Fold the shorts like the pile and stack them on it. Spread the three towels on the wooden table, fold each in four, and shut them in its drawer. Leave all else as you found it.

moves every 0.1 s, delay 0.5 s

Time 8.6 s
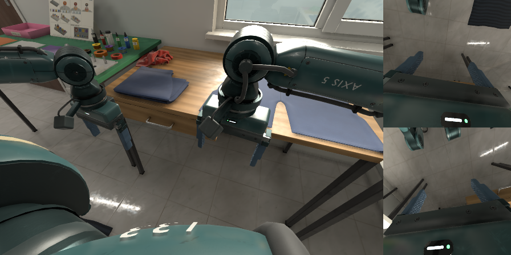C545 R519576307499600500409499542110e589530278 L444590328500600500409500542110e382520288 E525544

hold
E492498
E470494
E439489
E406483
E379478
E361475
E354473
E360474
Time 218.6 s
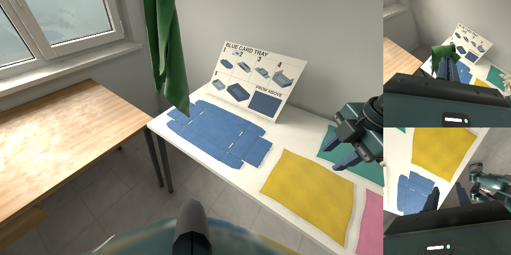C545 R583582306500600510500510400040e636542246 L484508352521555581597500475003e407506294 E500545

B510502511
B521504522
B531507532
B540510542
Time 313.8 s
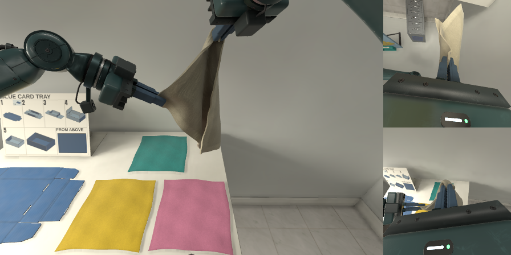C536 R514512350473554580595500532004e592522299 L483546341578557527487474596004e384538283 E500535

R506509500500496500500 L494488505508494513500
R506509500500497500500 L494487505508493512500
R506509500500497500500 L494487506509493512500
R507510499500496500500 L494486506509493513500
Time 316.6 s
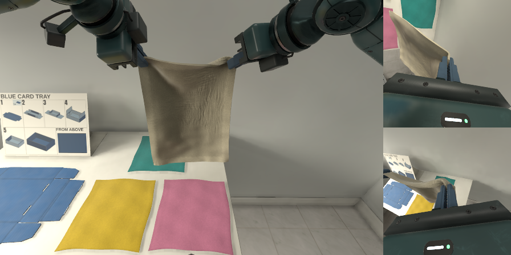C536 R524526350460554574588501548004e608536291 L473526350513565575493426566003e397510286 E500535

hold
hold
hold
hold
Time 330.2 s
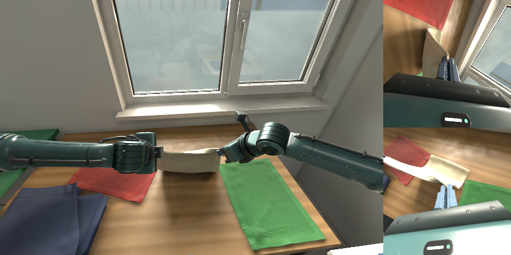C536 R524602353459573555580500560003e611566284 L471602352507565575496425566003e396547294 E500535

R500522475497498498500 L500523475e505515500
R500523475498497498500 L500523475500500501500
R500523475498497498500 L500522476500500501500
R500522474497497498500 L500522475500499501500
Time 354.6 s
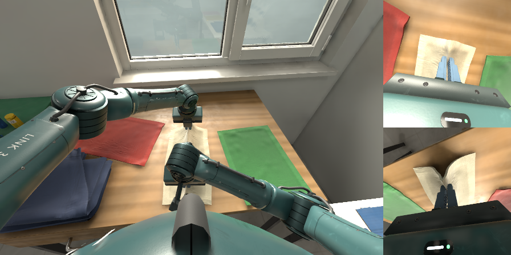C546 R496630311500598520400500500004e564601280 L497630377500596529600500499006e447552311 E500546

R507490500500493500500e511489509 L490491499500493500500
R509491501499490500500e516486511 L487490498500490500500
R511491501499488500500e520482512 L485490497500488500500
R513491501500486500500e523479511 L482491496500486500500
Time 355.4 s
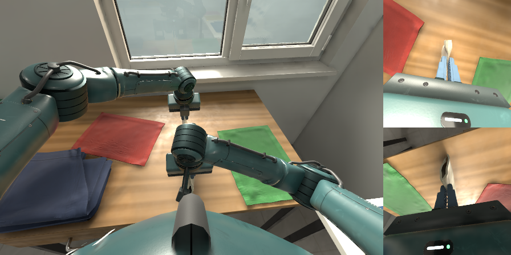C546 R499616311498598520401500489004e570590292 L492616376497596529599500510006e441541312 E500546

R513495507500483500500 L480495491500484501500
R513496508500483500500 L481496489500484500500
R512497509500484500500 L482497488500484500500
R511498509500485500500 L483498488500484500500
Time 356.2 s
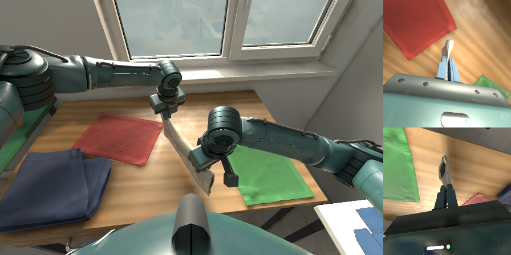C546 R511610315489598517417500444004e589575295 L475610370484595525584500555006e429535311 E500546

R507501511501486500500 L488500486500486500500
R507501512501486500500 L488500486500486500500
R506501513500485500500 L489501485500486500500
R505501514501485499500 L490501484500486500500
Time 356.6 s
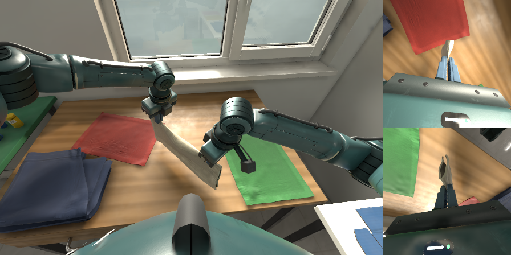C546 R515609320485598514432500427004e595572294 L468610364479596520568500573006e424532309 E500546

R504501514501486499500e499500501 L491501484500486500500
R503502514501486500500 L491502484500485500500
R502502515501485500500 L492502484501485500500
R501502515501485500500 L493503483501485500500
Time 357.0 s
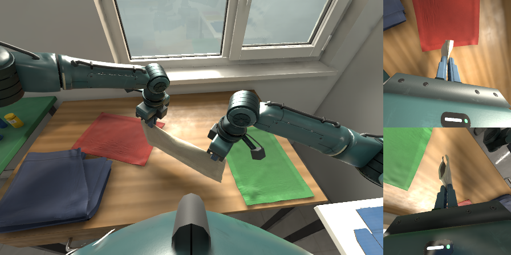C546 R519610325483598511449501414004e598570293 L462610358475596516551499586006e419531308 E500546

R500503515501485500500 L494503483501486500500e494497497
R500504516501485500500 L495504483500486500500
R500504516502485500500 L496503483501485500500
R498504516502485500500 L497504483501485500500
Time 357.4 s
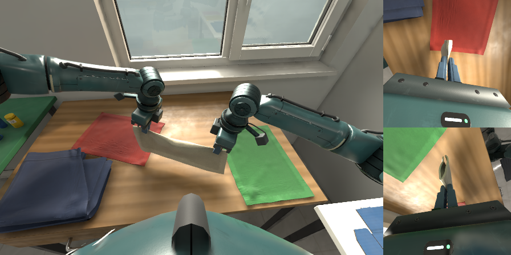C546 R521610331481598508469502405004e597569294 L458610351472596511531498595006e415531306 E500546

R497504515501486500500 L498505484501486500500
R498503510501491500500 L499503490500492500500
hold
hold
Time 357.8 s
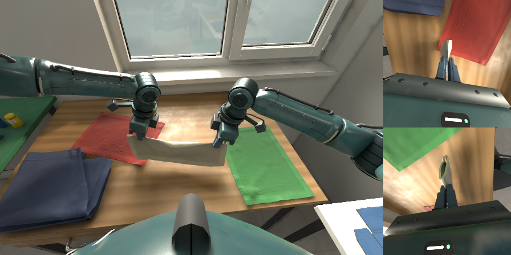C546 R521611338480598505492503400004e595568296 L455611344471595506509497600006e412530305 E500546

hold
hold
L500500500500499500500
hold
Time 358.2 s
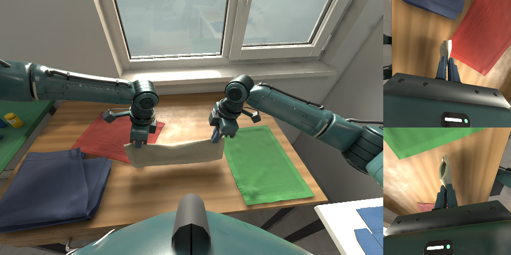C546 R520613344479598502511505401004e592567298 L454613337470595502490495599006e410531304 E500546

hold
hold
hold
hold
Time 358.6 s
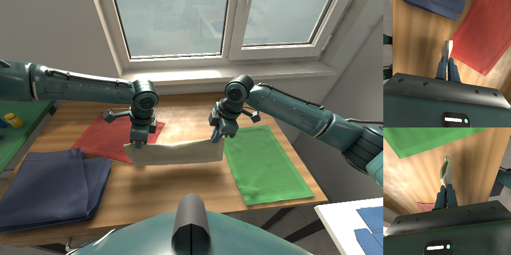C546 R520613344479598503511505401004e592567298 L454613337470595502490495599006e410531304 E500546

hold
hold
hold
hold
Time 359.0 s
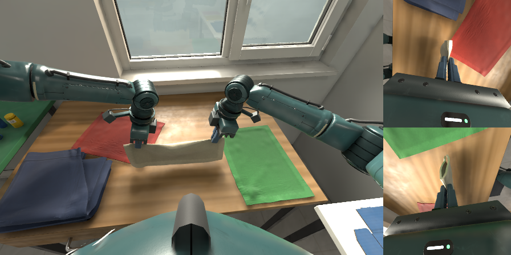C546 R520613344479598503511505401004e592567298 L454613337470595501489495599006e410531304 E500546

hold
hold
hold
hold
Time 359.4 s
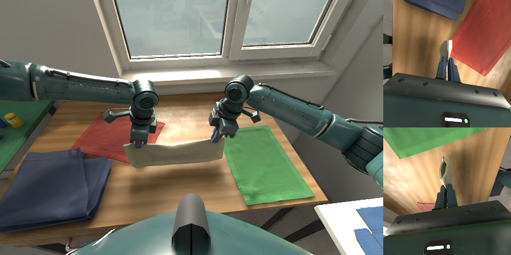C546 R520613344479598503511505401004e592567298 L454613337470595502490495599006e410531304 E500546

hold
hold
hold
hold
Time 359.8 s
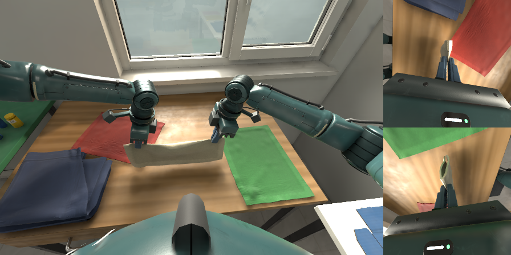C546 R520613344479598503511505401004e592567298 L454613337470595502490495599006e410531304 E500546

R500505494502499500500 L502505495503500500500
R501510488505499500500 L503510489505500501500
R502514486507500500500 L502513486507500501500
R502515486507500500500 L502515487508500501500
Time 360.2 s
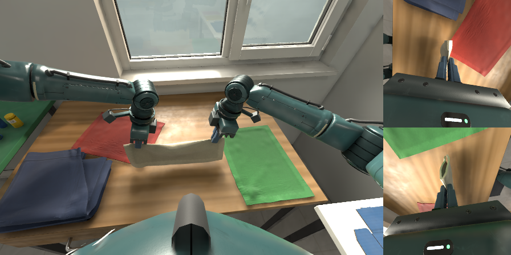C546 R520613344479598503511505401004e592567298 L454613337470595502490495599006e410531304 E500546

R501515487508500501500 L502515487508500501500
R501515486509500501500 L502515487509500501500e501504501
R501515485510499501500 L501515486510500501500e504505502
R502514486512499502500 L501515485511499501500
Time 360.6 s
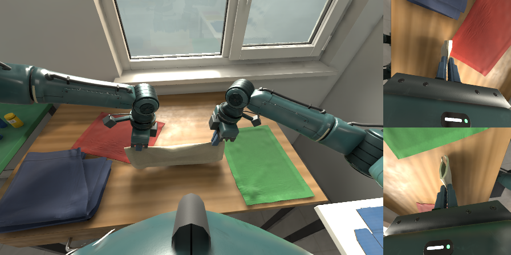C546 R520615341479598506511509401004e594568296 L455615335469595505490491599006e410532304 E500546

R502514486512500502500 L501514486511499501500
R501514485512500501500 L501514486511500502500
R501513486511500501500 L502514486511500502500
R501512487510500501500 L502513487510500501500e507520502
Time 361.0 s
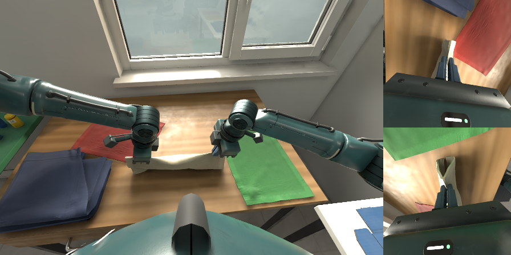C546 R521622335478596518511521403004e599572290 L456622329468593518490478597006e409534304 E500546

R501512487509500501500 L501511487509500501500e501524499
R501511487509500501500 L501511487509500501500e503524499
R501511487509500501500 L502511488508500501500
R502511488508500501500 L502511488508500501500
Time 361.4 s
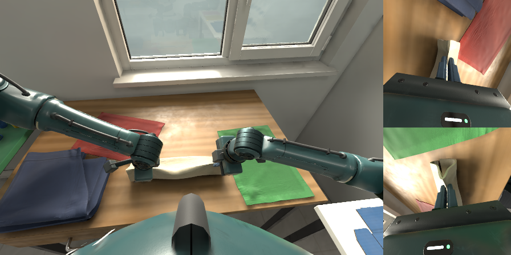C546 R521628329476591535510538408004e605577283 L456628323466588533490462592006e412539305 E500546

R501510488507500501500 L501511488508500501500
R501509489507500501500 L501510488507500501500
R501509489507500501500 L501509489506500501500
R501509489507499501500 L501509489506500501500
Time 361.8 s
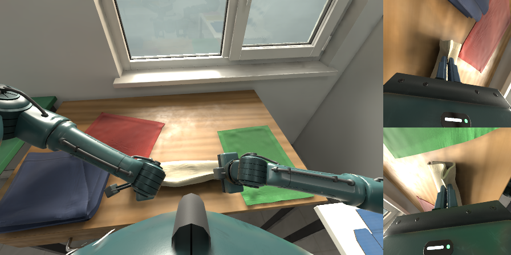C546 R522634323475584547510551414004e608581276 L457634317465582545491449585006e414549306 E500546

R501509489507499501500 L501509489506500500500
R501508490506500500500 L501508490505500500500
R500505494 L500505494503500501500
R500501498
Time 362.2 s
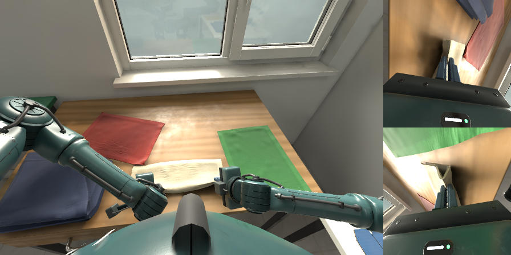C546 R523638318474578557509560421004e609585269 L458639312464576555492439579006e419557306 E500546

L500501500500500500500
L500500500
hold
R500500502500500501515 L500499501500500500507
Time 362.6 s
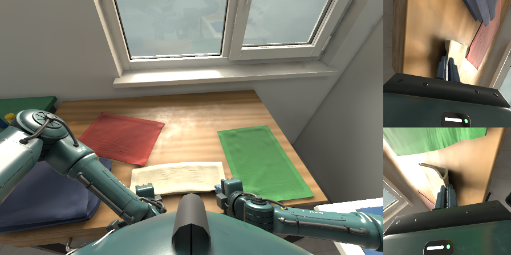C546 R523642313473572564509568427004e610588263 L458642307464570561492432573006e423564305 E500546

R499498504500500501509 L499497503
R499496506500500500521 L499496505500500500515
R499496505501500500500 L499496504
R500497503501500500519 L499497503500500500505
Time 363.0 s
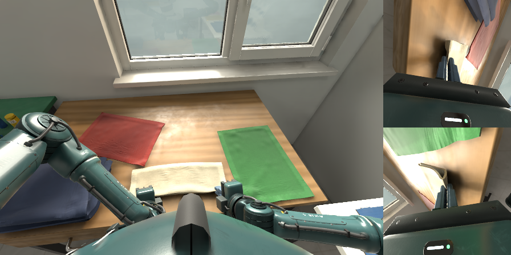C546 R523643313473572564509568427004e610588262 L458643306463570562492432573006e424565305 E500546

R500499501
hold
hold
hold
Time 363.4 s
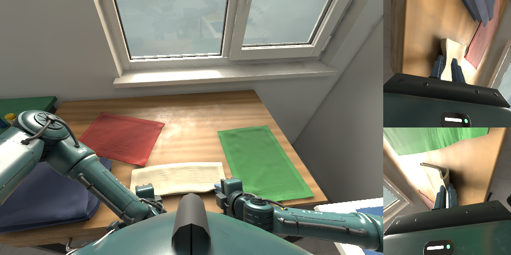C546 R523642315473572564508568427011e610588263 L458642308463570562492432573025e423563305 E500546

hold
R500499498 L501500498
R500498493 L501499493
R501497488 L501497488
R502496486 L501496485e505503501
R502495487499501500505 L502494487498502500505
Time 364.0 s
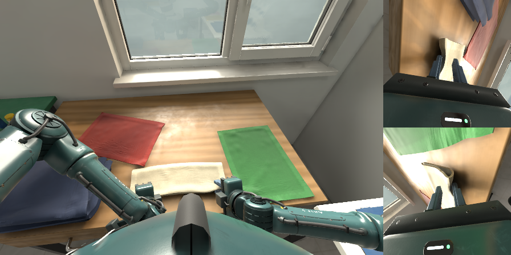C546 R523641315473571565508569428026e610588264 L457641308463570562492432573026e422563305 E500546

R503493492497501500500 L502492493495506500500
R504491497495501500500 L502491499492509500500
R505490500494501500500 L502489503490511501500
R506488501494501500503 L502486505489512501500
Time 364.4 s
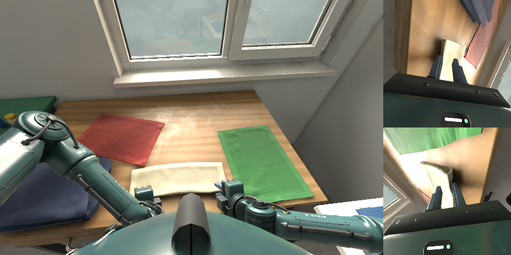C546 R523640311473571565508569428026e611588262 L458640305463570562492432573026e423564305 E500546

R508485502493502500500 L502484506489512501500
R509484503493502500500e506485509 L501483507489512500505e477473496
R509483503494501500500e507483508 L501482508489512500500e472478491
R510484503494501499505 L501482509490512501507e474479490
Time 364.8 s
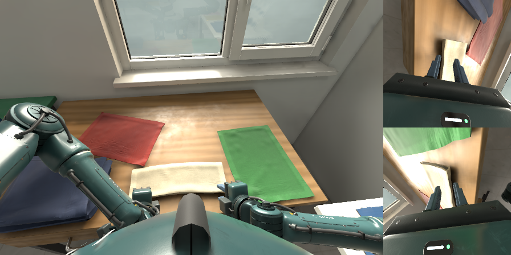C546 R525636308473575561507565424031e613586261 L459636302469575559500439579031e422560306 E500546

R510484504493502499500 L502485508490512501500e480478492
R511484504494502500500 L503487507490513501503
R512485504495501499500 L503488507491514501500
R514485505495500498504 L504489507493514502504
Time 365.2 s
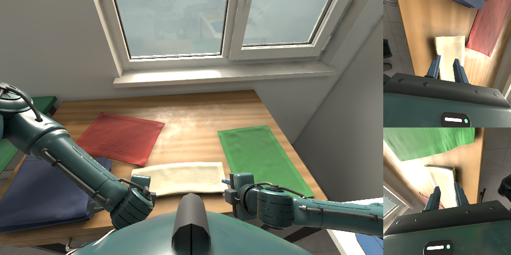C546 R528630309475580554505557418034e615581264 L459629305479584550516453587036e414547306 E500546

R515485505496500498500 L506491507495515502500
R518485505497501498500 L508492507496515502504
R519486506497501497500 L510492507496515503500
R520486506497500497504 L512492507495516503503
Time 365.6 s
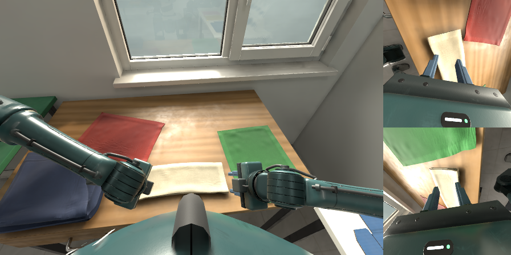C546 R534622311477586546504548412039e619573267 L460622308487591538536468588042e404535301 E500546

R521486507496500497500 L514493507495516502500
R523486507496500498500 L516494506496515502504
R524487507497500498500 L517495506496515503500
R525488507497501497503 L518496505496516503503e516490506
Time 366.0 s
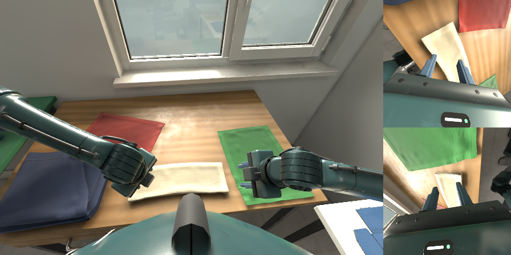C546 R540616313479589542505543410043e622567266 L463619311491593535554475580050e404530301 E500546

R526488508497501497500 L519497505496516502500e515491505
R523490506497500498500 L516498505496513502500
R512494503 L509499503
R503498501
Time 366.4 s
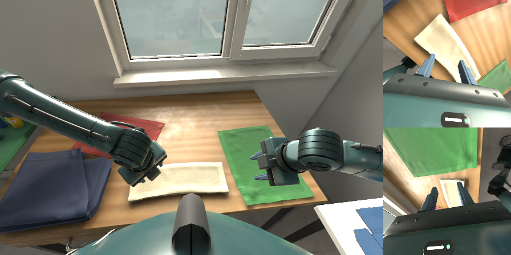C546 R550610315483591537506538408047e627560263 L470616314495595529573483566057e408525302 E500546

hold
hold
hold
L503505502498504500500
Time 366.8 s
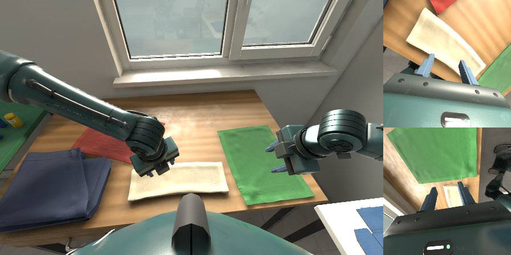C546 R560605318486593533507534406050e630553259 L477614316497597524586490551060e414521304 E500546

L506512504496508500500
L509517506494511501500
L511519507493513501500
L512520508492514501500
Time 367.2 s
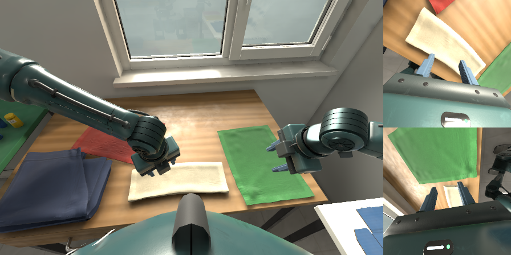C546 R560605318486593533507534406050e630553258 L477614316498597524586489551060e415521305 E500546

L512521508492515501500
L512521508492515500500
L511519507493514500500
L509515505494511500500
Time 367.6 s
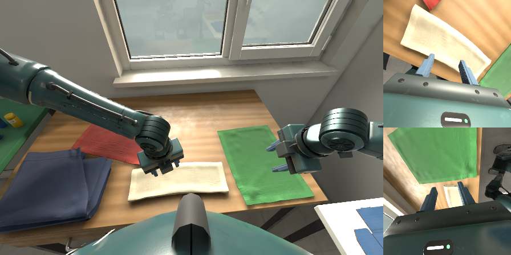C546 R560605318486593533507534406050e630553258 L480620318499598518592494540060e417524306 E500546

L506510504496507501500
L503505502e508503502
L501502500500501500500e504499501
hold
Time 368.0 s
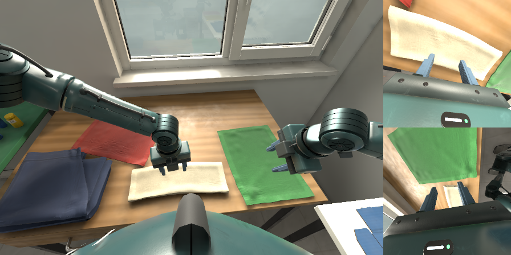C546 R560605318486593533507534406050e630553258 L485629322501600505598498519060e423532309 E500546

hold
L499506501
L499512502
L499515501
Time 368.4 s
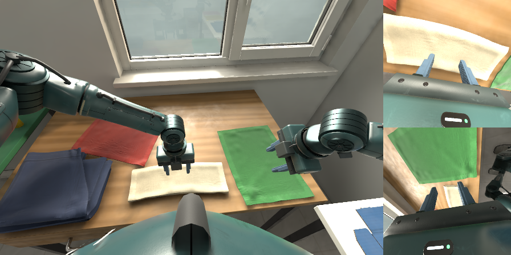C546 R560605318486593533507534406050e630553258 L488634323500600500600500510060e427537310 E500546

L500516501
L500516501500499500500
L499514501
L499508501
